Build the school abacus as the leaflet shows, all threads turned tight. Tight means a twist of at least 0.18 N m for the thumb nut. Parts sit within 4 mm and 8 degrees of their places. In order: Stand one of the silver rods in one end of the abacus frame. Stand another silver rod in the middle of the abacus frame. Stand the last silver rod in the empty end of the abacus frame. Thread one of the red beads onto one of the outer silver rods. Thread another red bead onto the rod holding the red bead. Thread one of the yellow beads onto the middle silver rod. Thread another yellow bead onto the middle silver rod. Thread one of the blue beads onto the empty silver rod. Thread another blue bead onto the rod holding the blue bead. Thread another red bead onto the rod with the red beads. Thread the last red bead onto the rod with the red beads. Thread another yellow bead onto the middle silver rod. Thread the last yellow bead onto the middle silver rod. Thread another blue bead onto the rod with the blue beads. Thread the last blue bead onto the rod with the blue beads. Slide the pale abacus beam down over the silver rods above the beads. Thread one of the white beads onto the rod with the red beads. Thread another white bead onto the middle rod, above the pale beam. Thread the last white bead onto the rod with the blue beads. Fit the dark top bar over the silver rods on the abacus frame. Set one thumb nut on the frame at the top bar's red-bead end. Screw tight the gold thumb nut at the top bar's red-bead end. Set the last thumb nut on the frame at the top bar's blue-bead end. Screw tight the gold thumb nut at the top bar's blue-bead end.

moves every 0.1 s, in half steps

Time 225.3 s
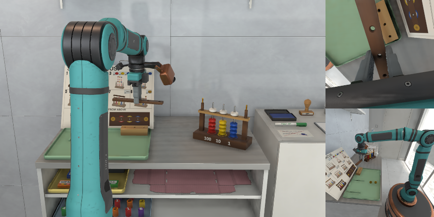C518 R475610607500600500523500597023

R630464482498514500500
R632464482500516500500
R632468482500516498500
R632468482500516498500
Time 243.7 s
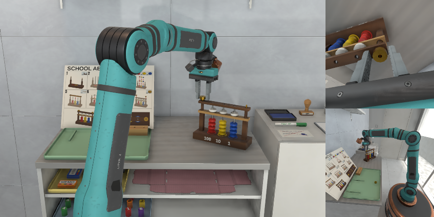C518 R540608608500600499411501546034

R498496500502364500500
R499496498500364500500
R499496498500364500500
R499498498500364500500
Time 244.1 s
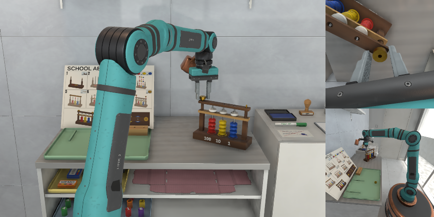C518 R540608609501600500405501468034

R498498500500364502500
R498498500500364500500
R498498500500364500500
R499498498500364500500
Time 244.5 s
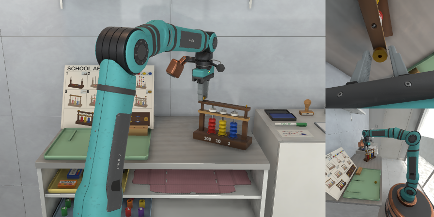C518 R540608609500600501458501409034

R499496498498364500500
R499498498498364500500
R498498500498366500500
R498498500500380500500
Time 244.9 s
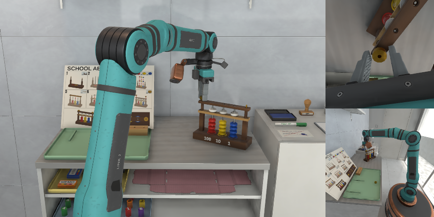C518 R540608608500600500537500407034

R498496500500398500500
R499496498500434500500
R499496498500466500466
hold
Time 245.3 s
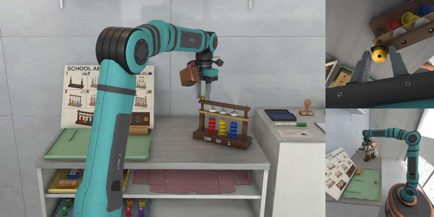C518 R540608609500600500575500434026

hold
hold
R499498498500504500500
R499498498500526500500
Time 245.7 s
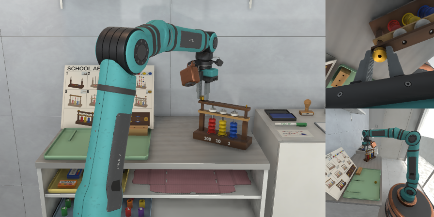C518 R540608609500600500575500434025

R499498498500554500500
R499498498500590500500
R499498498500614500500
R499498498500628500500
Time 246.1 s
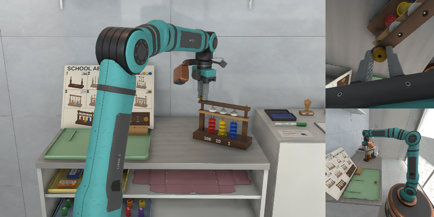C518 R540608609500600500540500408025

R499498498500634500500
R499498498500636500500
R499498498500636500500
R499498498500636500500
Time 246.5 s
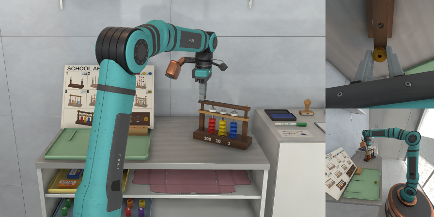C518 R540608609500600500462500408025

R499498498500636500500
R498498500500636500500
R498498500500636500500
R498498500500636500500
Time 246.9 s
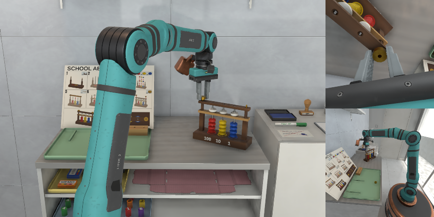C518 R540608609500600500407500464025

R499498498500636500500
R499498498500636500500
R499498498500636500500
R499498498500636500500
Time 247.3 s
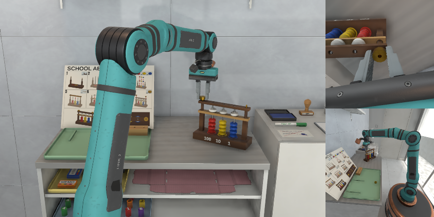C518 R540608608500600500410500543025

R499498498500636500500
R499498498500636500500
R499498498500636500500
R499498498500636500500
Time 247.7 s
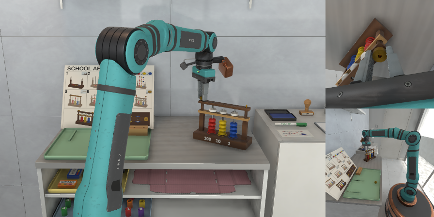C518 R540608609500600500468500595025

R499498498500638500500
R499498498500638500500
R499498498500636500500
R499498498500636500500
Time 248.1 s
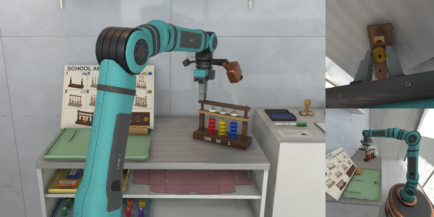C518 R540608608500600500547500588025

R499498498500636500500
R499498498500636500500
R499498498500636500500
R500498500500628500500
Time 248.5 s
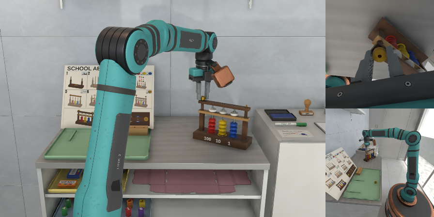C518 R540608608500600500596500526025

R500498500500612500500
R499498498500582500500
R499498498500546500500
hold
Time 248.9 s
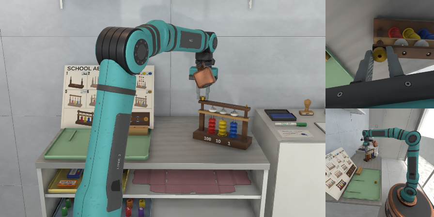C518 R540608609500600500596500473025

hold
hold
hold
R499498498500472500510
